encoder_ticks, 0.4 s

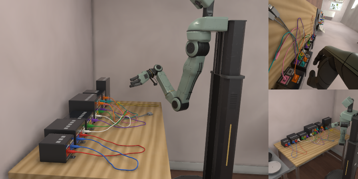R joints 60 12 122 77 -103 -120, 496 -253 199, 89 -14 -43, 18 98 5, 12, tips 22 35 129, 24 78 131, 7 52 90, -14 49 80. Torso joints 576. Base. Camera 535 1437 525, -4 -98 -20, -100 4 1
2733,2187,3431,2922,877,686,12,22,35,129,24,78,131,7,52,90,-14,49,80,576,0,0,2048

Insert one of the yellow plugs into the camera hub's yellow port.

2733,2187,3431,2922,877,685,66,22,-5,150,19,122,150,7,52,90,-14,49,79,576,0,0,2048
